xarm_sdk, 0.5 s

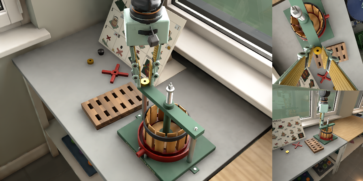R 802 151 222, -1 0 -100, -84 54 0, 28. Base. Camera 319 -409 906, 44 55 -71, 78 -63 -1
arm.set_servo_cartesian([802.4, 151.4, 222.1, 179.8, -0.3, -122.5])
arm.set_gripper_position(137)
base.move(0.0, 0.0, 0.0)

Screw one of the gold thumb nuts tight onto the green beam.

arm.set_servo_cartesian([802.3, 151.4, 222.1, 179.9, 0.0, -138.6])
arm.set_gripper_position(209)
base.move(0.0, -0.3, 0.0)
